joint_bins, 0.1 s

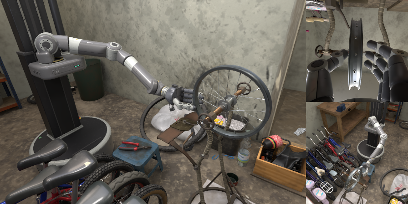R joints -62 101 -67 69 79 -24 -66, 901 277 670, 99 -5 -11, 5 100 1, 45, tips 0 -35 176, 30 33 178, 0 33 178, -30 33 178. Torso joints 577. Camera 1278 -492 1125, -58 68 -46, 78 63 -6

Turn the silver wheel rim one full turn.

128 128 128 128 128 128 128 79 128 129 128 128 128 128 128 128 128 128 128 128 128
